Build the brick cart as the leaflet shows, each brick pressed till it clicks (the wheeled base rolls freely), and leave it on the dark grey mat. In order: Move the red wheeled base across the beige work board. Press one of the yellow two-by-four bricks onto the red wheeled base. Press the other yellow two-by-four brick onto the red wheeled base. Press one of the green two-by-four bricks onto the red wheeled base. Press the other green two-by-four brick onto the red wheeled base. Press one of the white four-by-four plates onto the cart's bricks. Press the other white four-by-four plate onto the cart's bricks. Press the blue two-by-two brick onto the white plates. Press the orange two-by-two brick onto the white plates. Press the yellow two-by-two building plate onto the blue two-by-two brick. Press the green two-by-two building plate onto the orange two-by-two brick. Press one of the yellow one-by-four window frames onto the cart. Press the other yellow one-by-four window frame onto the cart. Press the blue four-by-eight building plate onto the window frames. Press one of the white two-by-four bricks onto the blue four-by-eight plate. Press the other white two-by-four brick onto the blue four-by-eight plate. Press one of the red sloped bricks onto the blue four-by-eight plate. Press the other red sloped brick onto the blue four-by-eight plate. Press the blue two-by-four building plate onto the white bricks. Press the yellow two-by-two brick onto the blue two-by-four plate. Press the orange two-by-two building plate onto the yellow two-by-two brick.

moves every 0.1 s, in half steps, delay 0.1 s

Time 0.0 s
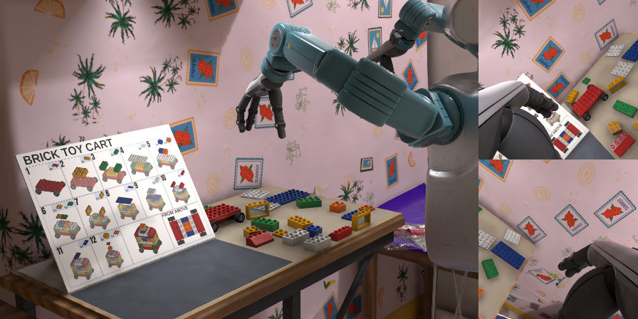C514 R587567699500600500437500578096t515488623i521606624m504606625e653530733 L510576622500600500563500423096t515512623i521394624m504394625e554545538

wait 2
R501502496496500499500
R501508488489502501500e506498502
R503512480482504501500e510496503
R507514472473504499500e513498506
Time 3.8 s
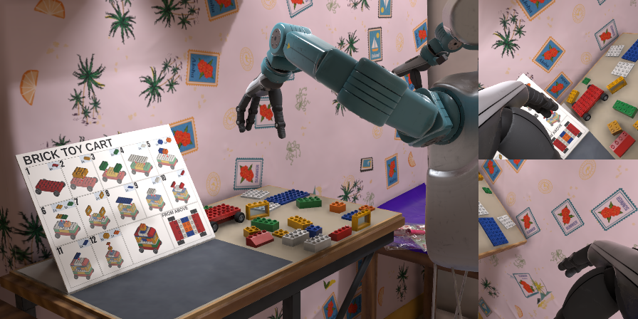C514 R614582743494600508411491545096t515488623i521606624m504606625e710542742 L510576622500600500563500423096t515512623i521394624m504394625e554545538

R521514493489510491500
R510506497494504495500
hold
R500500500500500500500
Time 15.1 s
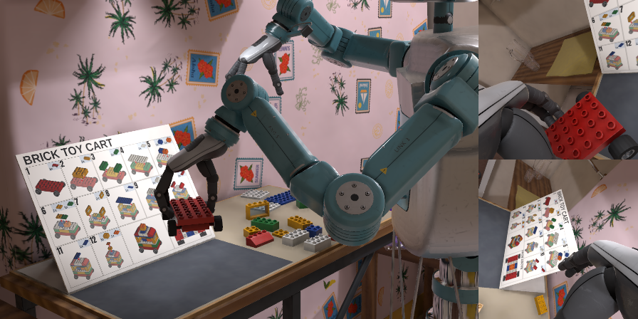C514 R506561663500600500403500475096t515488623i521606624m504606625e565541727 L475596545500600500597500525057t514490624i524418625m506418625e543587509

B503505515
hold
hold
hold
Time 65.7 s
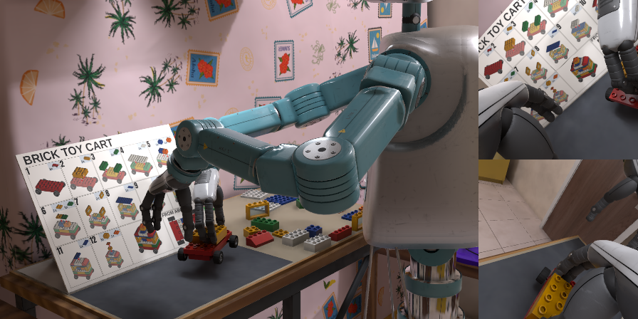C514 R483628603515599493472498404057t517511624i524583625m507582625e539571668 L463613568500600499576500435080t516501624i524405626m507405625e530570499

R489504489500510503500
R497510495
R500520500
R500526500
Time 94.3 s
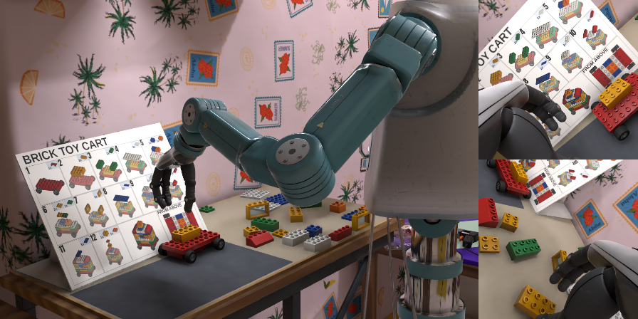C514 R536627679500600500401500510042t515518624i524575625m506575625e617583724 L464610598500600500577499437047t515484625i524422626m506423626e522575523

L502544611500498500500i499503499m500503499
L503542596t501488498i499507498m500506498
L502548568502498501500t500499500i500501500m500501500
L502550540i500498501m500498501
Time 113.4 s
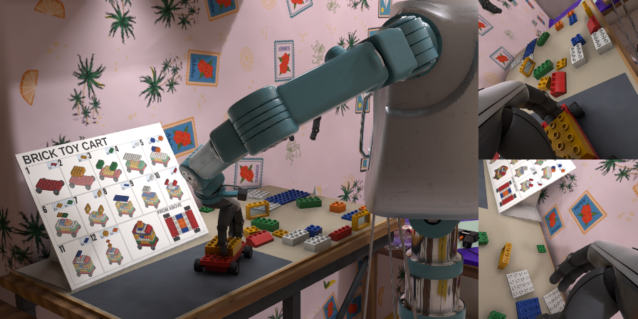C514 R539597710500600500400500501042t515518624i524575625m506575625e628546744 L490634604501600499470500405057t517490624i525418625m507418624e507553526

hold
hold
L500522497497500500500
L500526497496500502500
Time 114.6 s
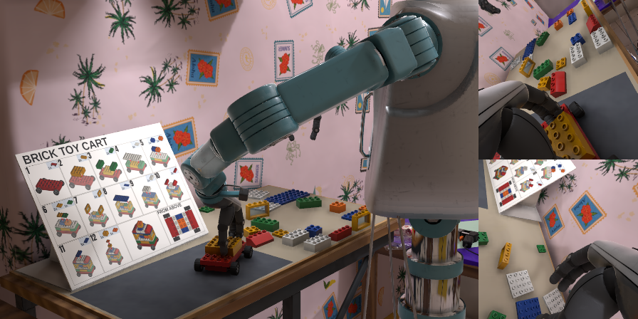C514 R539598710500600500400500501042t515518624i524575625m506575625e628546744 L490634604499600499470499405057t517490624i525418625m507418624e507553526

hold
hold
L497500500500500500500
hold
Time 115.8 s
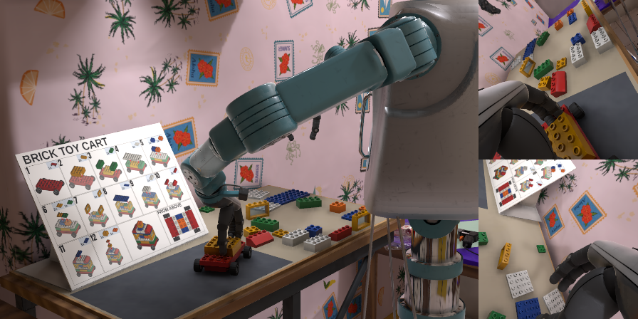C514 R539597710500600500400500501042t515518624i524575625m506575625e628546744 L490634604499600500470499405060t516492624i524417625m507417625e507552525

Lt500501500i500498500m500498500
Lt500507499i500493500m500493500
Lt499508500i500489500m500490500
Lt499505500i499489500m500492500
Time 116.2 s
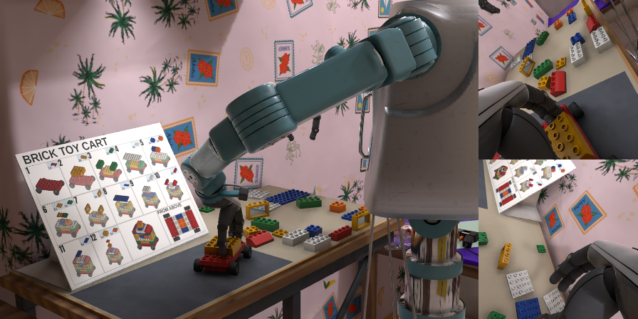C514 R539597710500600500400500501042t515518624i524575625m506575625e628546744 L490634604499600499470499405065t516494624i525414625m507414625e507552526

Lt499501500i499496500m500495500
Li499503500
Lt500499500i500505500m499498501
Lt500499500m499499501
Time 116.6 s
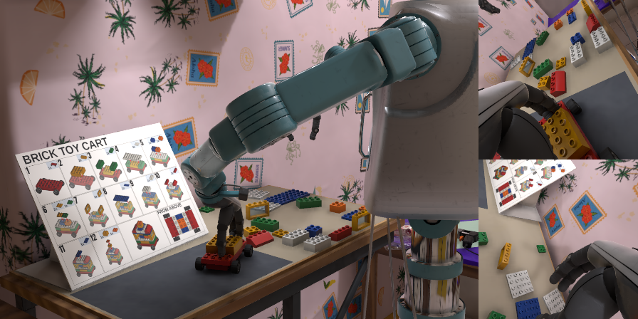C514 R539597710500600500400500501042t515518624i524575625m506575625e628546744 L490634604499600499470499405078t515499624i524405625m507406625e507552526

hold
L500500500
L500492497498500499500i500502500
L499480494
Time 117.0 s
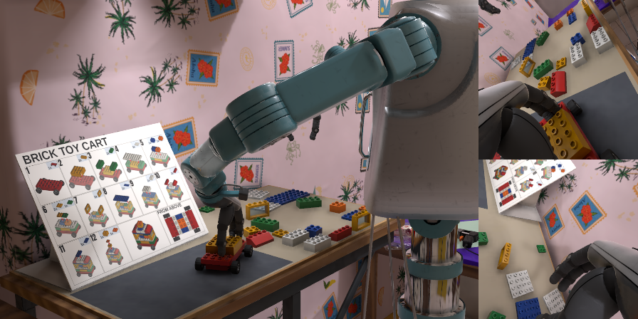C514 R539597710500600500400500501042t515518624i524575625m506575625e628546744 L490634604499600499470499405077t515498624i524408625m506405626e507552526

L498468496501500498500i500501500m500502499
L498468499m500504499
L500482500501500498500i500499500
L500494500
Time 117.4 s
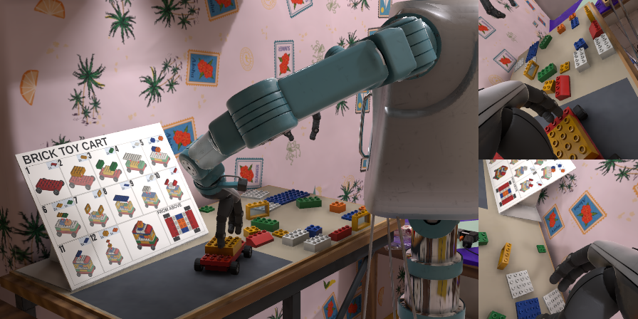C514 R539597710500600500400500501042t515518624i524575625m506575625e628546744 L490629603500600499470499405075t515498624i524409625m506407625e507550523

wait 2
Lt500495500i500505500m500504500
L500500503t500494500i500506500m500505500
Lt500494500i500506500m501505500
L500500503t500494500i500506500m501505500
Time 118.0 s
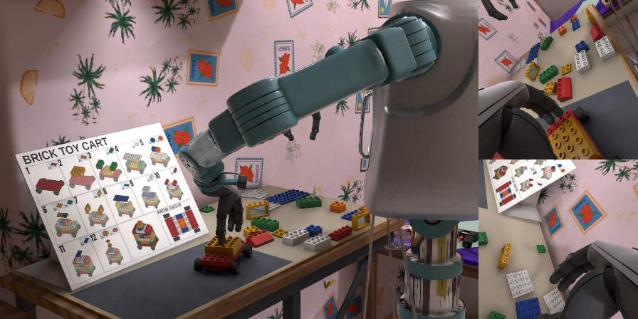C514 R539597710500600500400500501042t515518624i524575625m506575625e628546744 L490628604500600500470500405068t515495624i524412625m506411625e507550523

L500500503t500495500i500506500m500505500
L502500504t500495500i500505500m500505500
Lt500495500i500505500m500505500
L500500503t500495500i500505500m500505500
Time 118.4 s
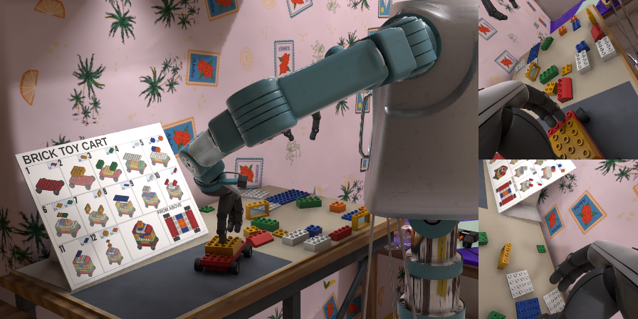C514 R539597710500600500400500501042t515518624i524575625m506575625e628546744 L490628604500600500470500405055t516489624i524419625m506417625e507550524

L500500503i500505500m500504500
L500500503t499496500i500505500m500504500
L500500503t499496500i500505500m500504500
L500500503t500496500i500505500m500504500
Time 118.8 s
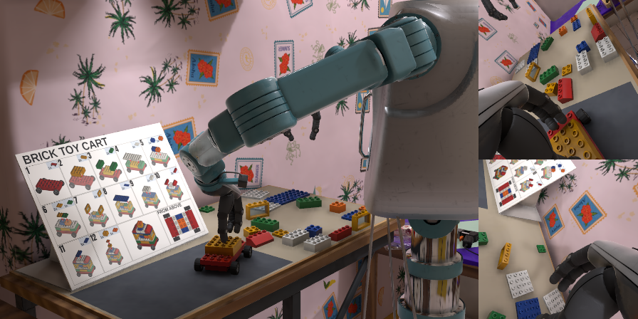C514 R539597710500600500400500501042t515518624i524575625m506575625e628546744 L490628605500600500470500405045t515484624i524425625m506422625e507550524

L500500503t500496500i500504500m500504500
L500500503t500496500i500504500m500504500
L502500504i500504500m500504500
Lt500496500i500504500m500504500
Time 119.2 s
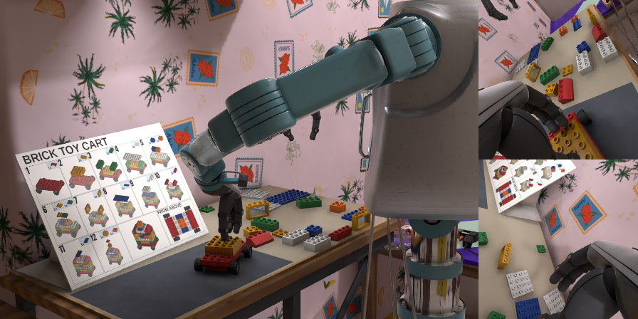C514 R539597710500600500400500501042t515518624i524575625m506575625e628546744 L491628605500600500470500405036t515479624i524430625m506427625e507550525

L502500501t500496500i500504500m500504500
L502500501t500496500i500504500m500504500
L500500503t500496500i500504500m500504500
L502500504t500496500i500505500m500504500
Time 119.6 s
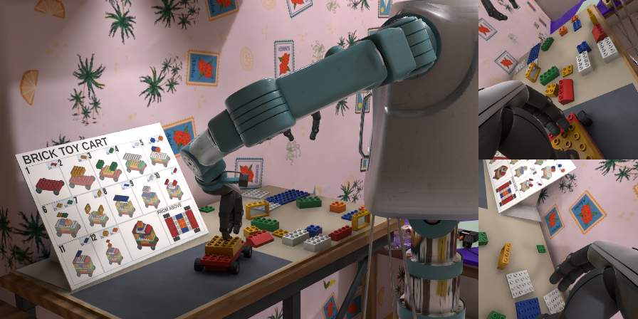C514 R539597710500600500400500501042t515518624i524575625m506575625e628546744 L491628606500600500470500405027t515475624i524435625m506432625e507550525

Lt500496500i500505500m500504500
L502498501t500496500i500505500m500504500
Lt500496500i500505500m500504500
L500500500t500496500i500505500m500504500
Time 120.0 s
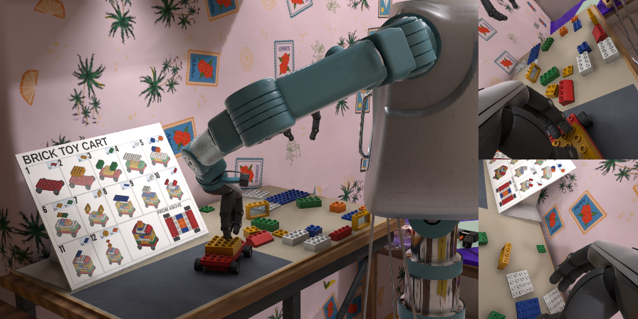C514 R539597710500600500400500501042t515518624i524575625m506575625e628546744 L491628606500600500470500405017t515471624i524441625m506437625e506550525

Lt500496500i500505500m500504500
Lt500496500i500505500m500504500
Lt500496500i500505500m500504500
Lt500496500m500504500
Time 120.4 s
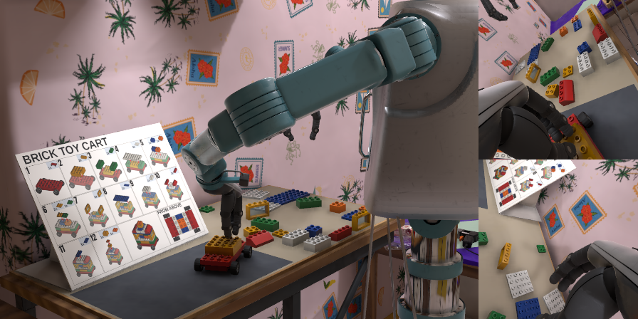C514 R539597710500600500400500501042t515518624i524575625m506575625e628546744 L491628606500600500470500405007t516466624i524446626m506442625e506550525

Lt500496500m500504500
L500504500502498501500t500496500m500504500
L500510500t499496500m500504500
L500520500t499496500m500503500
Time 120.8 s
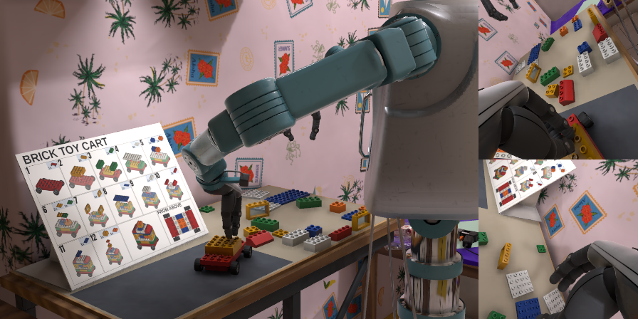C514 R539597710500600500400500501042t515518624i524575625m506575625e628546744 L491628607500600500470500404000t516462624i524450626m506446625e507550525

L500528500t500498500i500501500m500501500
L500532500t501494498i499503499m500502499
L500538497t501495498i500501499
L498538493t501489496i499501499m500501500
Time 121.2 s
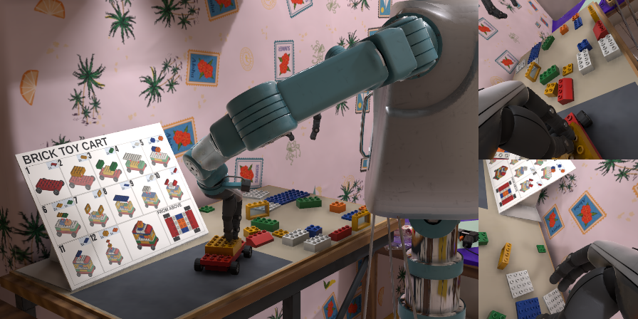C514 R539597710500600500400500501042t515518624i524575625m506575625e628546744 L491630607500600501471501404000t515461625i523453625m506452623e507552526

L496532492t501488496i499504499
L496518492t501487496m500501501e499500502
L496502492t502487496i499505499e497492498
L497490495t502486495m500502500e498490496
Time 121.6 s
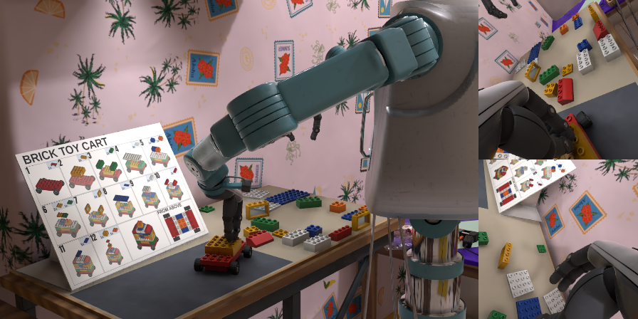C514 R539598710500600500400500501042t515518624i524575625m506575625e628546744 L491630607500600501471501404000t515460624i523454624m506452623e507552526

L500482497t502486495i498504498
L500484500t501488496i498502499
Lt502487496
Lm499504498
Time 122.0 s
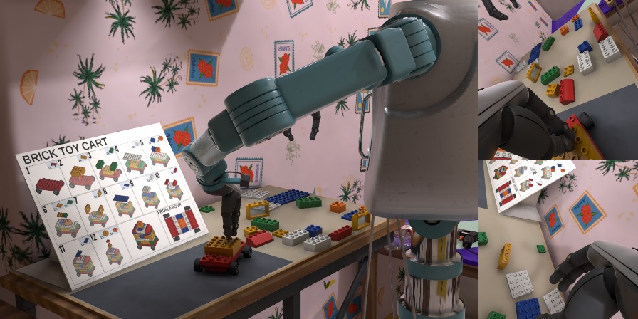C514 R539597710500600500400500501042t515518624i524575625m506575625e628546744 L491628606500600500471500404000t515459624i523453624m506452624e506550525

Lt502486495i499503498
Lt502488496i500502499m499503499
hold
Lt502492497i500500499m500501499
Lt501498500i500498501m501499501
Lt501498499i501497501
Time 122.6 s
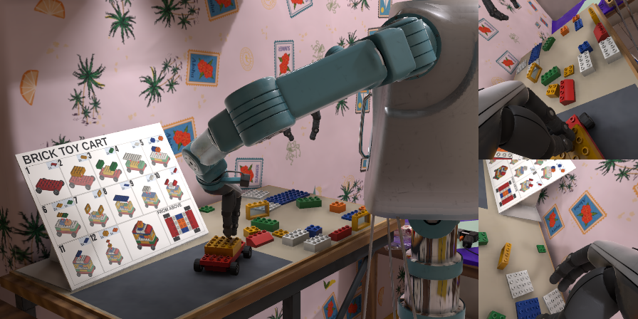C514 R539597710500600500400500501042t515518624i524575625m506575625e628546744 L491628607500600500471500404000t514459624i523453624m506452624e506550525

Lm500499501
hold
Lt500497499i500499500
Lt500496499m500501500
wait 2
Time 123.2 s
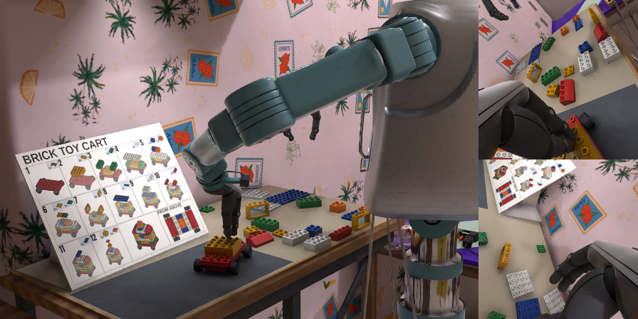C514 R539597710500600500400500501042t515518624i524575625m506575625e628546744 L491628607500600500471500404000t514460625i523452625m506451625e506550525

hold
Lt500496499
hold
Lt500497499
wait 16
R505530497500494500500i500501500m500501500 L506484489500484500500
R511562493498486499500t500494500i500506500m500506500 L513468480500466500500
R515588491498482499500t500488500i500512500m500512500 L517460472500456500500
R517600491500480500500t500485500i500515500m500515500 L518460471501456498500
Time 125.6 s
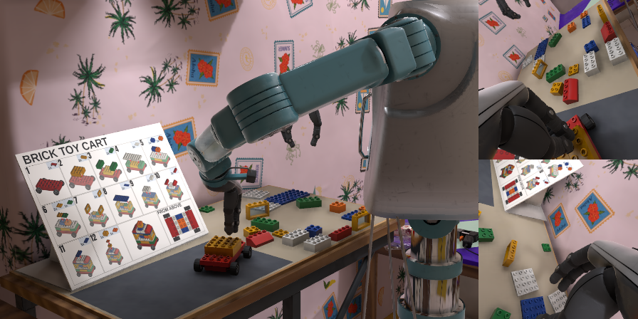C514 R539604709500600500400500497044t515517624i524576626m506576625e628547743 L492625604499600500482500402000t514460625i523453625m506451625e508547520

R517602491500478500500 L518462474501458498500
R515594491500478500500 L516466477501462498500
R509578495500484500500 L508480486501476498500
R505562497500490500500 L504494495
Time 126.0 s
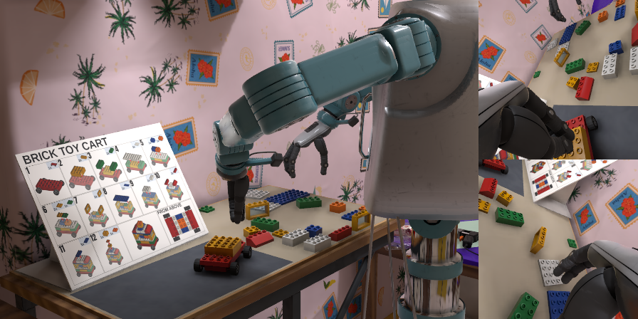C514 R543624708501600500402501481072t515503625i524591626m506591625e629555741 L496616599500600501513501401000t514460625i523453625m506451625e514542510

R503536500 L500500500
R502514501
hold
hold
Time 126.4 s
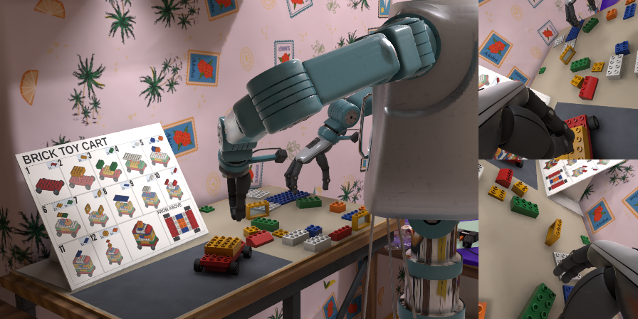C514 R544633707501600500403501477074t515502624i524591626m506591625e629559739 L496616598500600501516501401000t514460625i523453625m506451625e515542509

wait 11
Li501497501
hold
Li501497500
hold
hold
hold
hold
hold
hold
hold
hold
hold
R499518502 Li501498500
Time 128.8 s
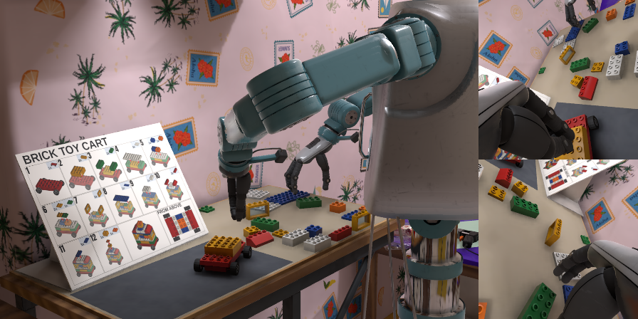C514 R544633707501600500403501477074t515502624i524591626m506591625e629559739 L496616598500600501516501401000t514460625i523452625m506451625e515542509

R498538503502500501500
R498542503
R499534502
R500520500
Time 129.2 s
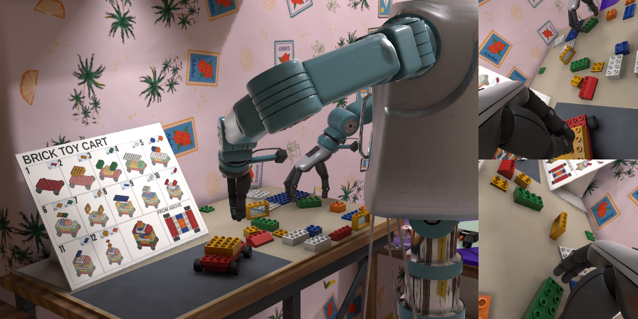C514 R543640708500600500403500477074t515502624i524591626m506591625e629563738 L496616598500600501516501401000t514460625i524453625m506451625e515542509

hold
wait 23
Rt500504500i500497500m500496500
Rt500505500i500496500m500495500 Lt501496499i500498500
Ri500496500m500495500
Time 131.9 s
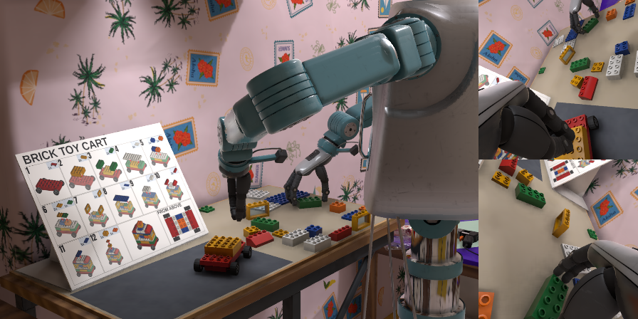C514 R543642708500600500403500477073t515503624i524591626m506591625e628564737 L496616598500600501516501401000t514460625i524453625m506451625e515542509

Rt500504500i500496500m500495500
Rt500504500i500496500m500495500
Rt500504500i500495500m500495500
Rt500499500i500495500m501500500
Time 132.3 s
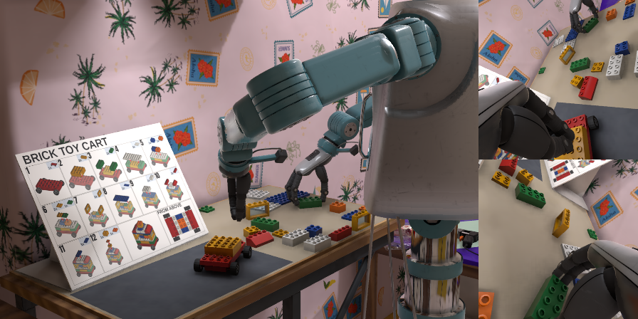C514 R543642708500600500403500477062t515508624i524585625m506584625e628564737 L496616598500600501516501401000t514460625i523453625m506451625e515542509

Rt500501500i500499500m500499500
Rt501517499i500494500m500492499
Rt502533495i499487499m499485497
Rt503540491i499482497m499481495 Lt500496499
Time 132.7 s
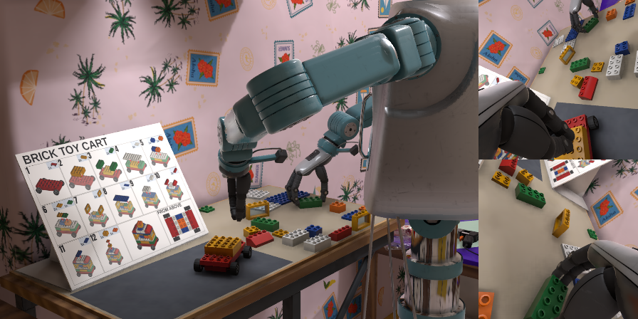C514 R543642708500600500403500477059t515509625i524583626m506583625e628564737 L496616598500600501516501401000t514460625i523453625m506451625e515542509

Ri498481497
Rt502539491i498479497m500479495
Lt500497499
Rt502539490 Li501497501
hold
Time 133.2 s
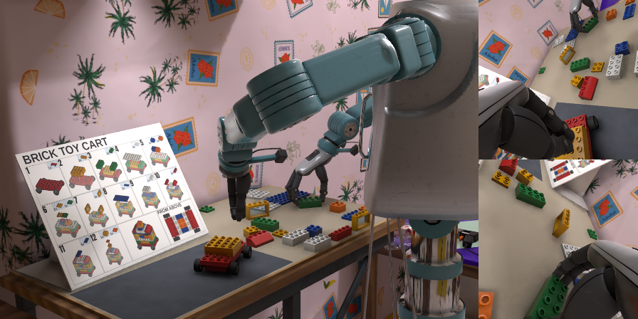C514 R543642708500600500403500477057t515510625i523583625m507583625e628564737 L496616598500600501516501401000t514460625i523453625m506451625e515542509

hold
Lt500496499i500499500
hold
hold
hold
Lt500497499
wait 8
R493472489500502500500 L477500490
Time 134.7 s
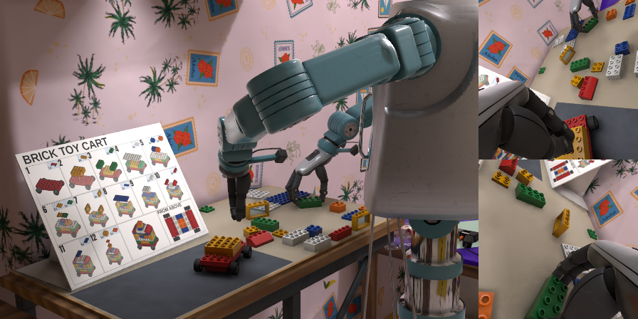C514 R543642708500600500403500477057t515511625i523583625m507583625e628564737 L496616598500600501516501401000t514460625i523453625m506451625e515542509

R484446472500506500500 L455500480
R468440444500512500500 L435500469499500502500
R453446420498516499500 L428500466
R445446408500518500500 L428500466e492492507
